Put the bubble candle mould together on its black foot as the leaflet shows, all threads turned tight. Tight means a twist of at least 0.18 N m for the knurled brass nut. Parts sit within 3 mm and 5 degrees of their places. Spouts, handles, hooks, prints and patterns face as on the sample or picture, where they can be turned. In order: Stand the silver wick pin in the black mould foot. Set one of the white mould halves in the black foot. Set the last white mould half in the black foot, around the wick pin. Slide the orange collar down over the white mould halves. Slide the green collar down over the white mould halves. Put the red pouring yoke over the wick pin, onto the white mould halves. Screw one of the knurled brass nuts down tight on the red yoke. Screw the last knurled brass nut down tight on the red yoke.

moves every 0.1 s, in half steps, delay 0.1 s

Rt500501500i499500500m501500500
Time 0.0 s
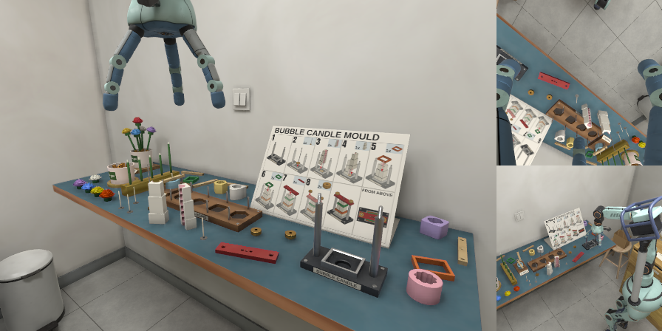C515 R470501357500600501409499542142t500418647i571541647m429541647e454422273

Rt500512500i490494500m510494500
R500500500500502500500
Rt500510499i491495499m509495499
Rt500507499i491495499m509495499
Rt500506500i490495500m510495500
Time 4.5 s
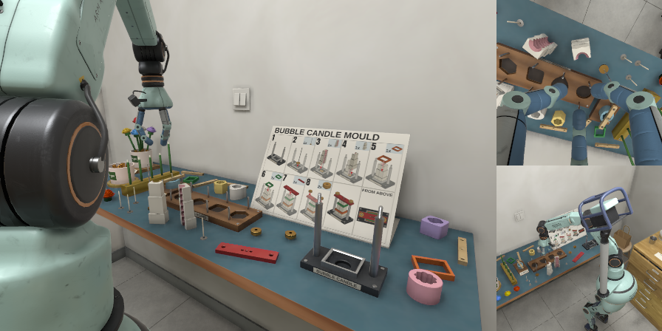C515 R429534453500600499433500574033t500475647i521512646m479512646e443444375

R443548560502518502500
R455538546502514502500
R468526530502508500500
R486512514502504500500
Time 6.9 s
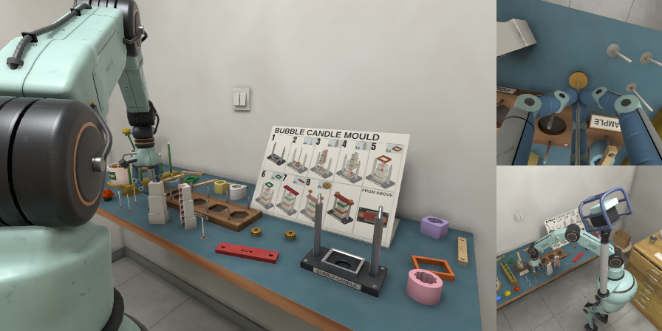C515 R416577466499600501442499582002t500490646i508504644m492504644e435468394

Rt500504500m503498500
Rt500505500i497499500m503498500
Rt500506499i497499500
Rt500508497m503498500
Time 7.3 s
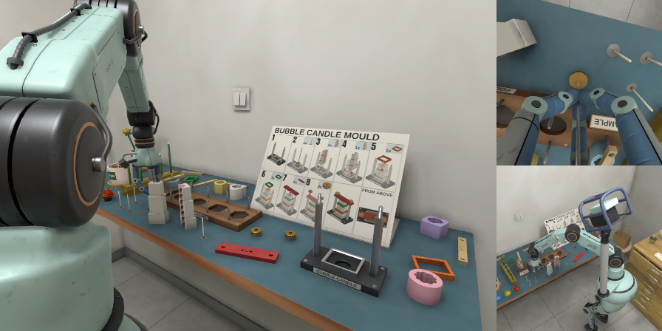C515 R416577465499600501442499582000t500492648i506504646m493504646e435468394

Rt500509495m504498499
Rt500506496i497498500
Rt500504497m505496497
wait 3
R500492500
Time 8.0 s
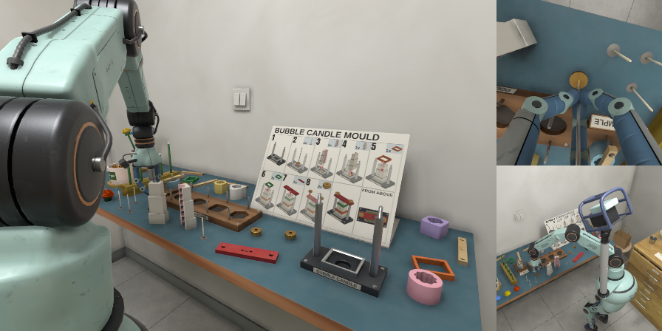C515 R416577466499600501442499582000t500492647i506504647m494504646e435468394

R500476500
R500466500t500503498i500500499m501499499
R502462498t500505497i502500500
R511460495t500506496i502500500
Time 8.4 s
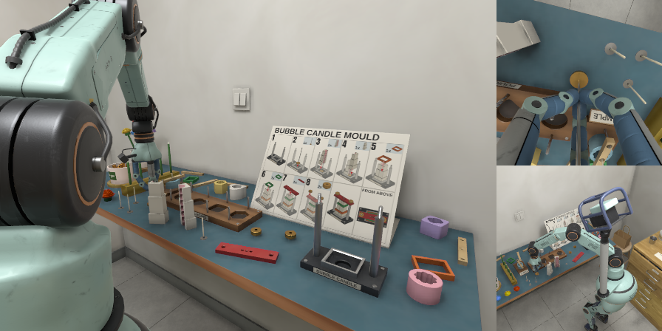C515 R416572466499600501442499582000t500492647i507504647m493504647e435466392

R525460491t500507495i501499499m502498498
R540454485t500507496i499498499m502497498
R554448477i496497497m503496497
R567442469500502500500
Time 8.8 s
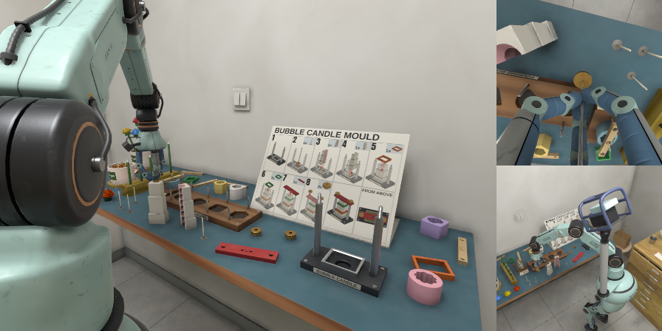C515 R424561462499600501442499582000t500497644i510505647m493503646e440457386

R574438466
R580438464498504500500t500496502i495498498m502500499
R582442461i497499499
R583448457498504498500m503499499
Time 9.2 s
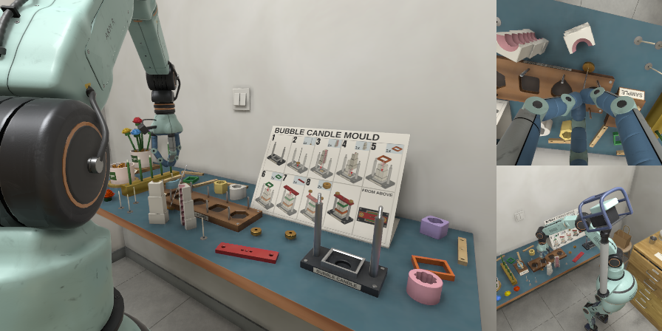C515 R441547454499600501444499583000t500495644i508504647m491504646e449445376

R583452455500504498500t500499501
R585456451500504500500
R586462449
R586468447498504500500
